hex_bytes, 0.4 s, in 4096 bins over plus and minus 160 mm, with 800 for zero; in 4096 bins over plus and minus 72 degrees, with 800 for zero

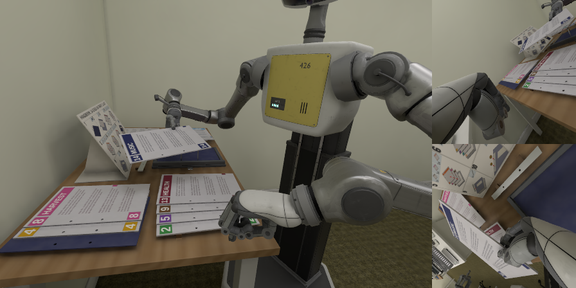R -170 235 898, 34 1 -94, -12 99 -4, 0, tips 18 49 133, 26 64 134, 9 62 134, -11 47 60. L 53 307 348, -36 93 10, 89 37 -26, 0, tips 22 -48 87, 19 -51 134, 6 -47 80, -11 -43 72. Base. Camera 1180, 2 31 95, 100 -6 0

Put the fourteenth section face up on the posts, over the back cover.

5078334698768517F7FFF8008008007FE80780C800803802800800800800800800800800800FFF800800800800800800800800800800800800800800800
